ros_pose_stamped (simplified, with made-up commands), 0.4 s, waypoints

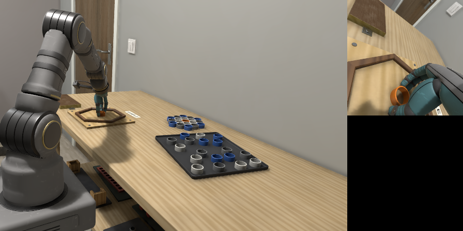R 398 400 24, 0 0 -100, 65 76 0, 41, tips 13 12 104, 18 66 105, 3 66 105. Base. Camera -71 -665 374, 60 75 -28, 79 -60 10
pose: {position: {x: 0.3984, y: 0.4005, z: 0.0240}, orientation: {x: 0.345, y: 0.938, z: -0.001, w: 0.001}}
gripper: {position: 0.0415}
thumb: {thumb_x: 0.0128, thumb_y: 0.0121, thumb_z: 0.1044}
index: {index_x: 0.0177, index_y: 0.0663, index_z: 0.1053}
middle: {middle_x: 0.0034, middle_y: 0.0662, middle_z: 0.1051}
base: {forward: 0.0000, left: 0.0000, turn_left: 0.000}

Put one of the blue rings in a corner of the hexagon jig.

pose: {position: {x: 0.4017, y: 0.3937, z: 0.0457}, orientation: {x: 0.345, y: 0.938, z: -0.001, w: 0.001}}
gripper: {position: 0.0416}
thumb: {thumb_x: 0.0130, thumb_y: 0.0116, thumb_z: 0.1044}
index: {index_x: 0.0174, index_y: 0.0662, index_z: 0.1053}
middle: {middle_x: 0.0034, middle_y: 0.0659, middle_z: 0.1050}
base: {forward: -0.0001, left: -0.0003, turn_left: 0.000}
